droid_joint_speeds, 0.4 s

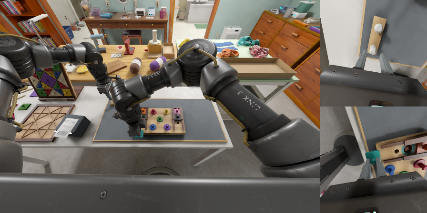R joints 96 -21 -107 95 -71 4 115, 356 117 90, 0 0 -100, 100 1 0, 16. L joints 102 31 -124 78 -64 15 48, 602 331 100, 0 0 -100, -100 -1 0, 36. Torso joints 696. Base. Head 1 53. Camera 124 2 624, 60 1 -80, 2 -100 0

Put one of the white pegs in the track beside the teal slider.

[-0.07, 0.00, -0.06, -0.02, 0.03, -0.07, -0.02, 0.92, -0.13, -0.02, 0.00, -0.07, 0.08, -0.06, -0.03, 0.67, 0.000, 0.000, 0.000, 0.000, 0.00, 0.00]
